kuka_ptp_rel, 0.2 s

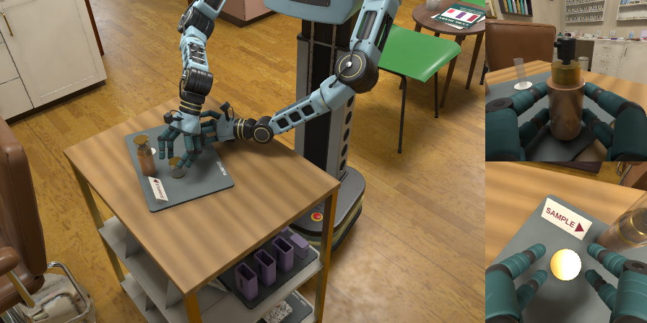R joints 46 15 -57 72 17 -65 139, 639 -84 843, 59 0 -81, 1 -100 1, 48, tips 18 -31 131, 19 32 131, -19 32 131, -19 -32 131. L joints 49 12 -101 60 -137 -30 -77, 484 -147 829, 34 -94 -9, -94 -34 0, 35, tips 19 25 131, 19 -26 131, -19 -26 131, -19 25 131. Torso joints 730. Base. Camera 1267 643 1647, -59 -46 -66, -58 81 -5

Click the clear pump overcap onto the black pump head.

R: PTP_REL {A1 -0.46, A2 -0.52, A3 -0.12, A4 -1.53, A5 -0.56, A6 1.40, A7 0.05}
R: GRIP(38.6)
R: SET_thumb({thumb_x 0.0, thumb_y 3.1, thumb_z 0.0})
R: SET_index({index_x 0.0, index_y -2.7, index_z 0.0})
R: SET_middle({middle_x 0.0, middle_y -2.7, middle_z 0.0})
R: SET_ring({ring_x 0.0, ring_y 2.7, ring_z 0.0})
L: GRIP(19.6)
